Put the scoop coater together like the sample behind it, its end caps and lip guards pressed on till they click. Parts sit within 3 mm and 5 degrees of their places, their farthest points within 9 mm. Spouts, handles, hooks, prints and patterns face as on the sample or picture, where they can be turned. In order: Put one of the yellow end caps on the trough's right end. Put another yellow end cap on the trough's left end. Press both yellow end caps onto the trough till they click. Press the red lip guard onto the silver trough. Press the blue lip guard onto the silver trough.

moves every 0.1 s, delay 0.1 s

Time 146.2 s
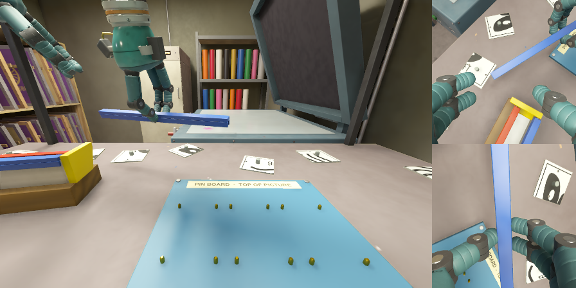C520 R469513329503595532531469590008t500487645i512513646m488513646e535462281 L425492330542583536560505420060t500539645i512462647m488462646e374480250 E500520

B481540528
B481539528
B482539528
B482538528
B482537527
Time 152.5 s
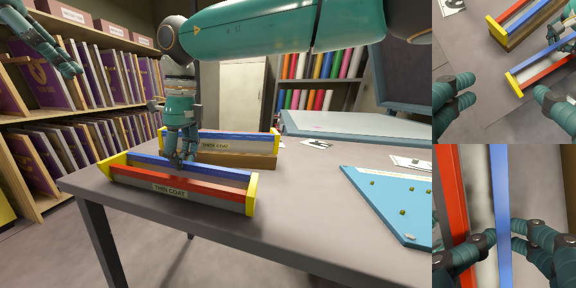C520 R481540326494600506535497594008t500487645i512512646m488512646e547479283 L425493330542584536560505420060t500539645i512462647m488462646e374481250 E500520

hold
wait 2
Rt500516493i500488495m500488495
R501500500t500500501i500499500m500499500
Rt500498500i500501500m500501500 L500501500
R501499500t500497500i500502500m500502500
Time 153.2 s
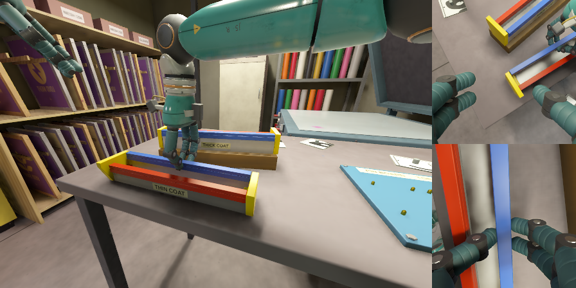C520 R482540326495600506535496594011t500485646i512514646m488514646e547479283 L425492330542583536560505420060t500539645i512462647m488462646e374480250 E500520

R500495500t500498499i500503500m500503500
R500487500
R503473500503500502500
R507464500507500504500t500496500i500504500m500504500
R515464500511500506500t500487501i500512500m500512500
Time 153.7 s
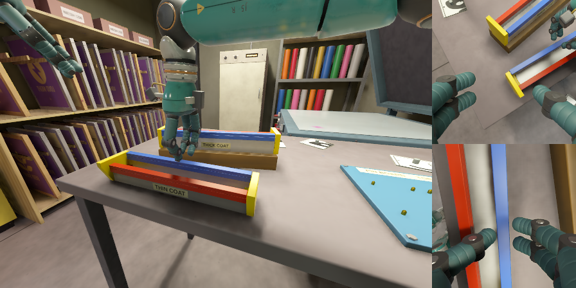C520 R482532326493599509535494593017t500483645i512517646m488517647e549476284 L425492330542583536560505420060t500539645i512462647m488462646e374480250 E500520

R523470499513500508500t500479501i500520500m500520500
R529475499514500509500i500517500m500517500
R531476500514500509500m500511500
R527479499512500507500
R520483499508500504500i500502500
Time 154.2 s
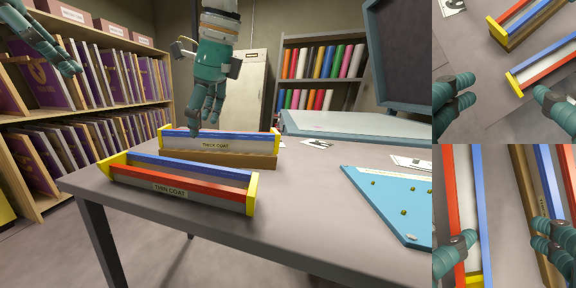C520 R495516326479592533537476590057t500462646i512536646m488537647e574470283 L425492330542583536560505420060t500539645i512462647m488462646e374480250 E500520

R510490500504500502500
hold
hold
R500501500
hold
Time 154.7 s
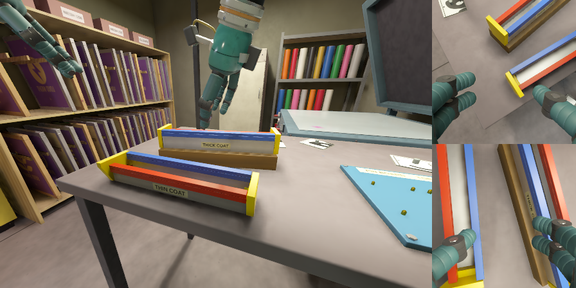C520 R499513326476589538538473588059t500461646i512538646m488538647e583468281 L425492330542583536560505420060t500539645i512462647m488462646e374480250 E500520

hold
hold
hold
hold
hold
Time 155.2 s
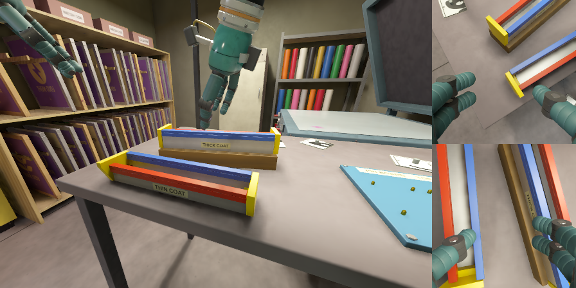C520 R499513326476590538538473588059t500461646i512538646m488538647e583468281 L425492330542583536560505420060t500539645i512462647m488462646e374480250 E500520

hold
hold
hold
hold
hold
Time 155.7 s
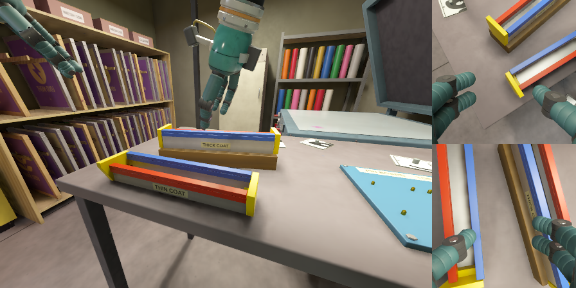C520 R499513326476590538538473588059t500461646i512538646m488538647e583468281 L425492330542583536560505420060t500539645i512462647m488462646e374480250 E500520

done
